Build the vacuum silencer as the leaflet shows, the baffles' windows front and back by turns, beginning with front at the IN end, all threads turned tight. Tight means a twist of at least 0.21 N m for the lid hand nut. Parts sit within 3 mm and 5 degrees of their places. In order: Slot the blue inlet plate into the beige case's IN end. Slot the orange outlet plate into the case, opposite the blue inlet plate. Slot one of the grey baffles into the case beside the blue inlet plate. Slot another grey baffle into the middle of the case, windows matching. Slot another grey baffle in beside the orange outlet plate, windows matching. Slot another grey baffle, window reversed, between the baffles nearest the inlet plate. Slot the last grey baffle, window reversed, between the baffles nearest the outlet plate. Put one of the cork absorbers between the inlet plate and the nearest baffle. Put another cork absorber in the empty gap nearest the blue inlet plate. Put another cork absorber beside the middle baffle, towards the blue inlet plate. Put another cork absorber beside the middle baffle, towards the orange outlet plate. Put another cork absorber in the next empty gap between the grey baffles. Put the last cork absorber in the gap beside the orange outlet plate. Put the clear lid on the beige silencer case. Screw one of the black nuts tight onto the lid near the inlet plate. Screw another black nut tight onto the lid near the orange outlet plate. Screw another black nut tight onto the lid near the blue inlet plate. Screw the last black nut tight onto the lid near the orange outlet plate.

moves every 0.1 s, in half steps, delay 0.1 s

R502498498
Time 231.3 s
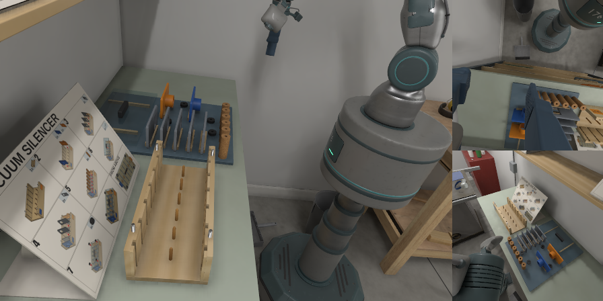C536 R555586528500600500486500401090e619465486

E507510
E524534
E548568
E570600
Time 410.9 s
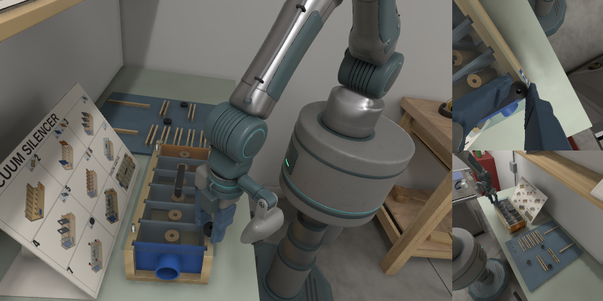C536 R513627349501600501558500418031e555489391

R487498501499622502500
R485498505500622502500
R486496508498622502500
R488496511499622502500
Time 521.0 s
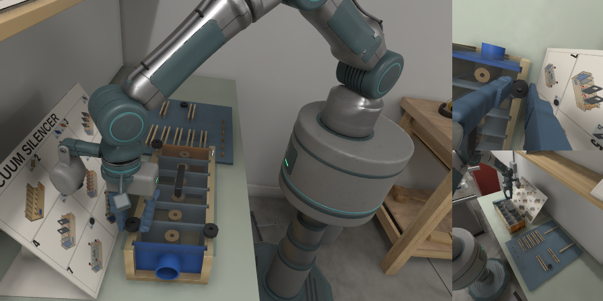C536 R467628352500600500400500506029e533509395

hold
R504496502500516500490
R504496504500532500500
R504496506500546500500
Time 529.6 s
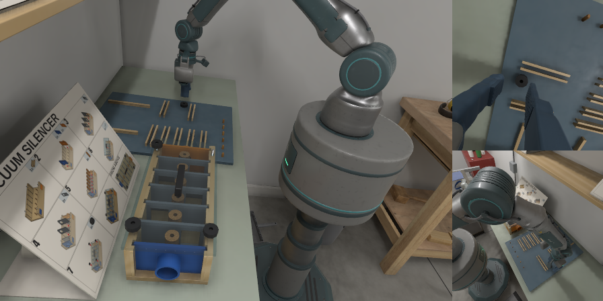C536 R479642529501600500498500400044e534508492

hold
hold
R502498496
hold
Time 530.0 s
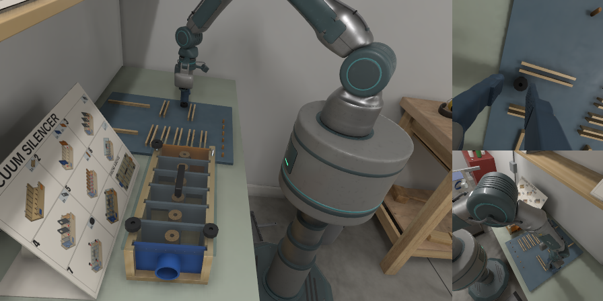C536 R479645529500600500498500400044e533510492

hold
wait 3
R500496494
hold
hold
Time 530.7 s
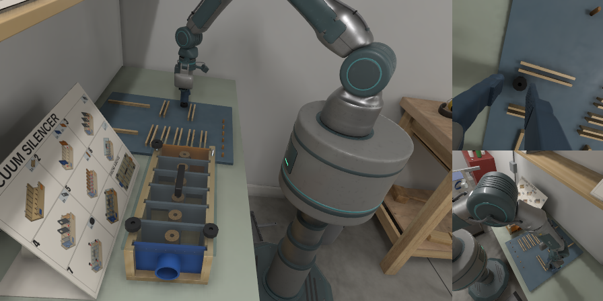C536 R479645528500600500498500400044e533510492

R502498498
hold
R502498498500502500500
R500502498500508500500
R498510498500514500500
R498522496500518500500
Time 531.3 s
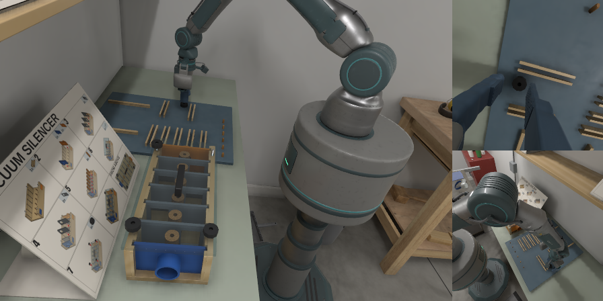C536 R479646528500600500495500400044e532510492

R498532496500518500500
R498532500500514500500
R501526504
R503512504
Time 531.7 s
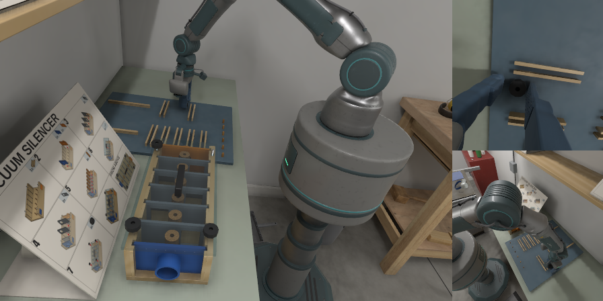C536 R478653528501600500484500401044e530515493

hold
hold
R502496498500500502479
hold
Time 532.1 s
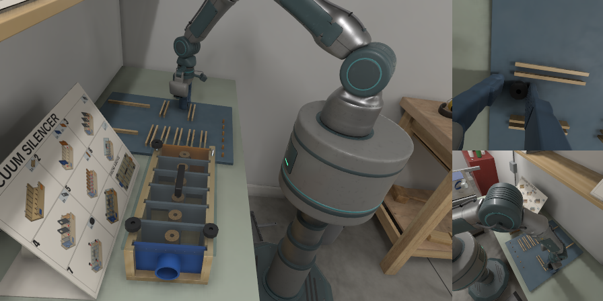C536 R478654529500600500484500401044e530516494

hold
hold
R502498498
hold
R502496498500500500491
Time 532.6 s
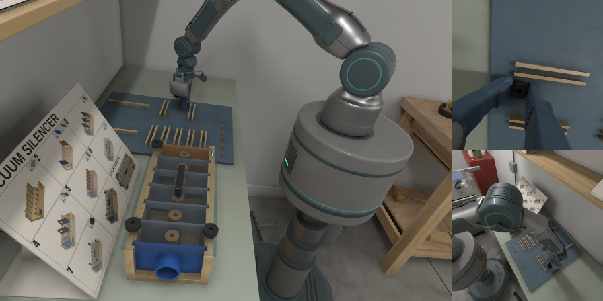C536 R478654529500600500484500401029e530516494

hold
hold
R502486498
R502468498
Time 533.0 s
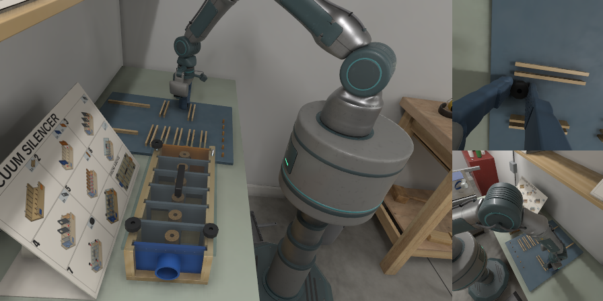C536 R478654529500600500484500401029e530516494

R502440498
R502414498
R504390497500498500500
R505380491500492498500
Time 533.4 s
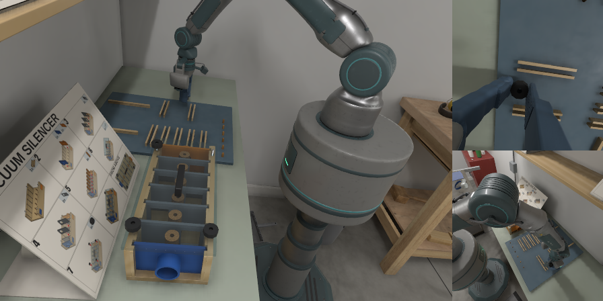C536 R478643529499600500484500401029e533509492

R510386472500478498500
R514404452500460498500
R522436428500438498500
R528464412500424498500
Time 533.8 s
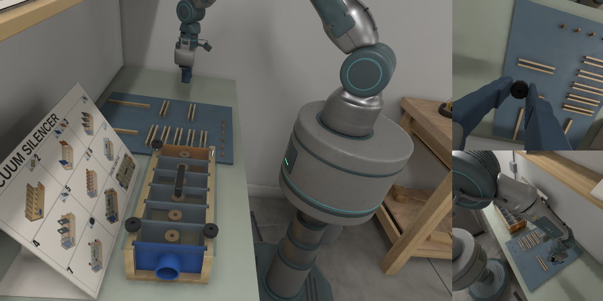C536 R480621524500600500499500400029e541494484

R533486401498414498500
R533494397498410499500
R534498397498408499500
R535498396500408500500
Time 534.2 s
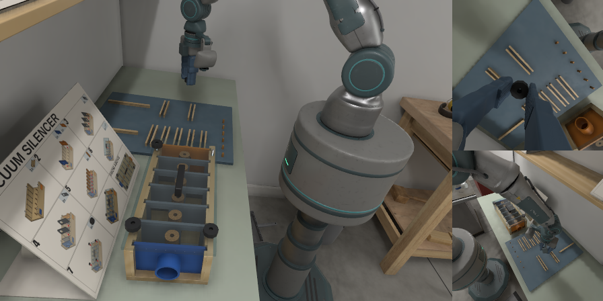C536 R486616505500600500556500417029e546484474

R535498395500408500500
R534498395499408498500
R532498396499408498500
R532498396499408498500
